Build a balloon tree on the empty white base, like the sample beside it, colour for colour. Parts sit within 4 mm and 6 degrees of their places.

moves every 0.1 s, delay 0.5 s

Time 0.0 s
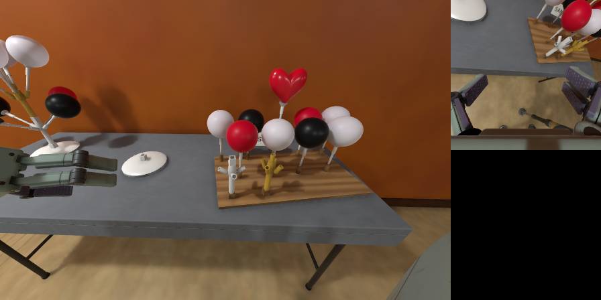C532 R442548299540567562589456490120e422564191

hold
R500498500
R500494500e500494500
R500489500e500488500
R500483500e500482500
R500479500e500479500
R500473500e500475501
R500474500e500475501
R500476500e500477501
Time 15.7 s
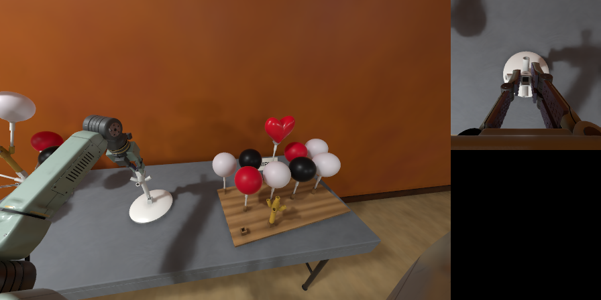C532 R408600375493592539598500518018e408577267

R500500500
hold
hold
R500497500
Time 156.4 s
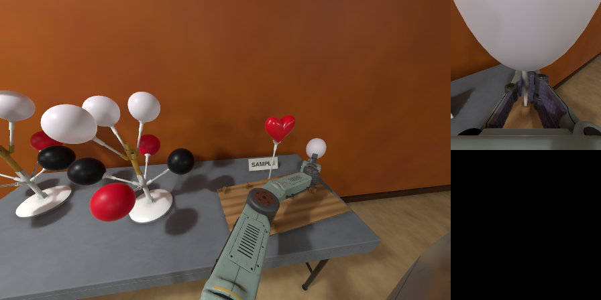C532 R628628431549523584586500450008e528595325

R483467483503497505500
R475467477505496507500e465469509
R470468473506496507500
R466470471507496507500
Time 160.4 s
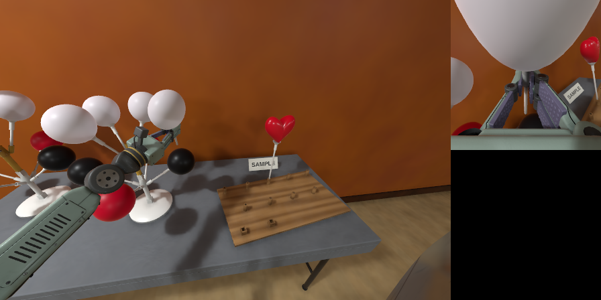C532 R451551370541488590587534465008e405582229

R478503499495495502500
R487508501
R492511503499499501500
R497508503
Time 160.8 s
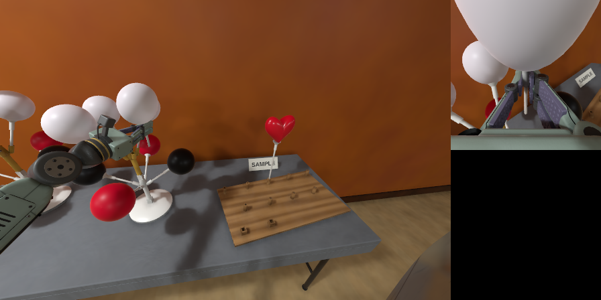C532 R430548367531503595589534470008e407572222

R499503501
hold
R500500500
hold
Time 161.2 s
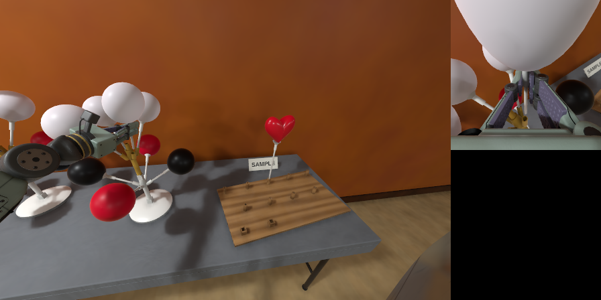C532 R421550367525509596590535473008e407570221

R500502500
R499504499
R498505500
R498505501
R498506501
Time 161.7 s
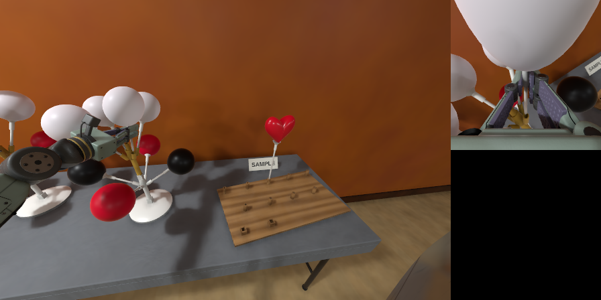C532 R421552367525510596590535473008e407570221

R498506501
R498505501
R499505502
R499506502
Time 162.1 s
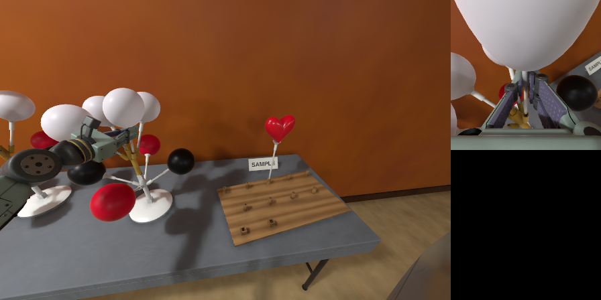C532 R420553367525510596590535473008e407571221

R498506501
R498505501
R498505501
R499505502
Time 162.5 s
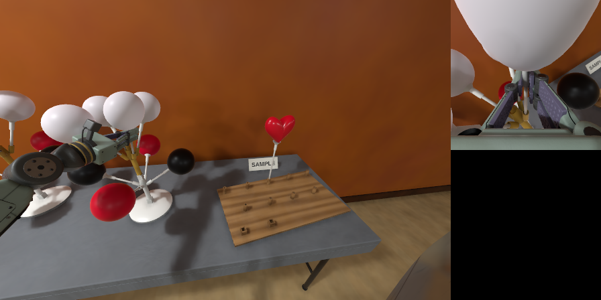C532 R420556368525510596590535473008e407573221

R499505501
R498506501
R498506501
R498505502
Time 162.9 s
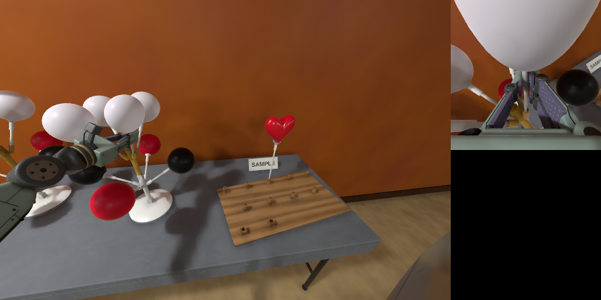C532 R419558368525510596590535473008e407575222

R498507502
R500501500500500500500
hold
R500500501499500499500
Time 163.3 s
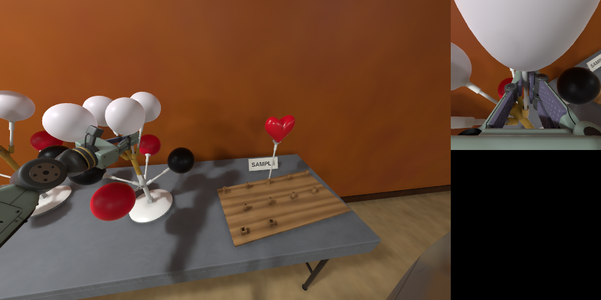C532 R418560369525510596590535473008e406577222

hold
R500501500
hold
hold
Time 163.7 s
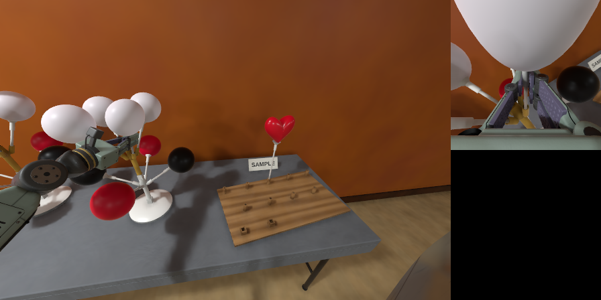C532 R418560369525509596589536473008e406577222

R500501500500500500534
R501501500499500500500
hold
hold
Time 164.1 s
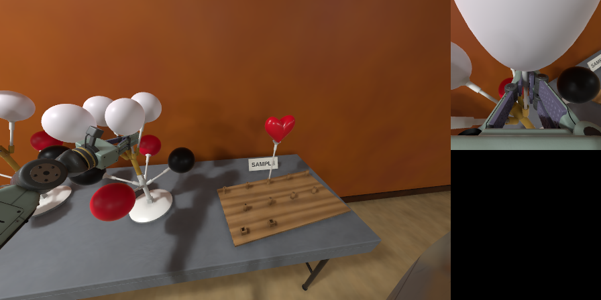C532 R418560369525510596590535473008e406577222

hold
hold
hold
hold
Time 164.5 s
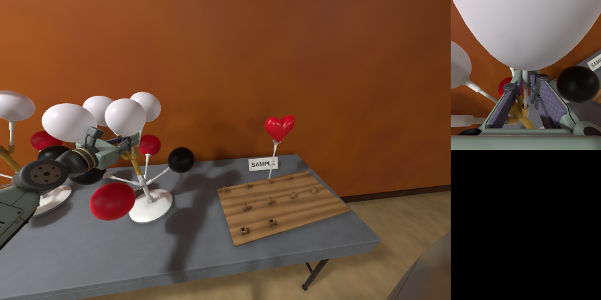C532 R418561369525510596590535473018e406576222

hold
hold
hold
Re498515505
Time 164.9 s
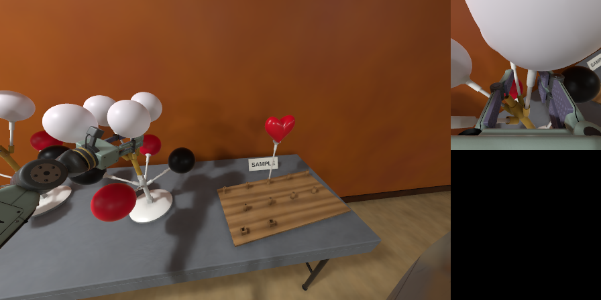C532 R418561369525510596590535473042e406576222

Re497526508
hold
hold
hold
hold
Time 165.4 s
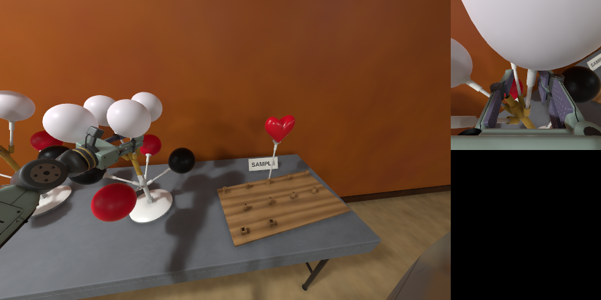C532 R418561369525510596590535473042e406579223

R497500492500500500494
R494498481e504563510
R491496468e507578510
R487499461
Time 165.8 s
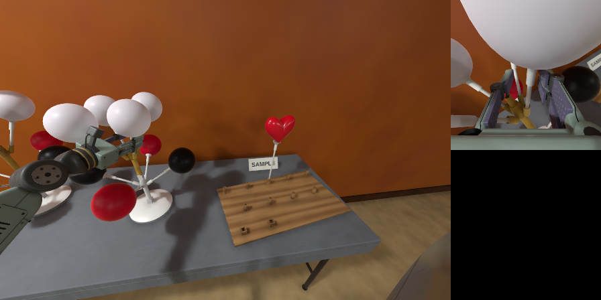C532 R418561369525510596590535473042e406583224

R494497456498500499500
R503497456496500499500
R514501464493500498500
R526504474491500497500
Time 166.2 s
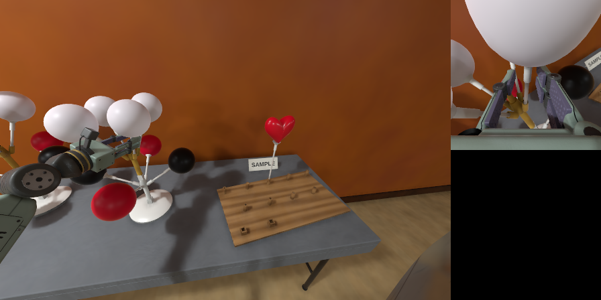C532 R417560361525510596590535473036e407601225

R540506483488501498500
R549509491485501499500
R553510500485501500500
R553510505486502501500
